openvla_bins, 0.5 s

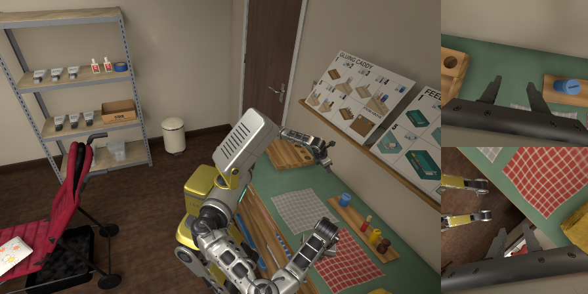R 348 416 983, 3 70 71, 97 14 -19, 34. L 587 115 1447, 45 60 66, 28 61 -74, 53. Base. Camera 1093, 0 -80 -60

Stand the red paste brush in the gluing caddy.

128 128 128 128 128 128 79 150 181 53 126 154 158 116 128 128 128
